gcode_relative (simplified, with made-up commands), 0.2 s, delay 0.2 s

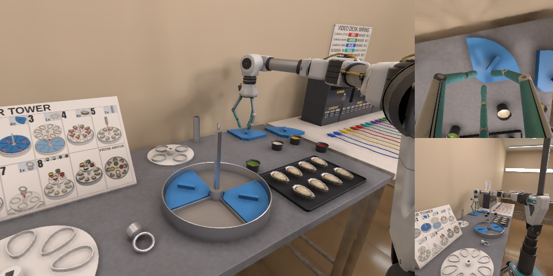R 519 -631 887, 0 1 -100, -95 -31 0, 39, tips 0 -26 199, 22 13 200, -23 13 200. Base. Camera 215 384 1253, 42 -82 -38, -89 -46 1

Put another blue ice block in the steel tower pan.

G91 G1 X0.1 Y-2.4 Z-0.4 A0.0 B0.0 C0.0 S38.9
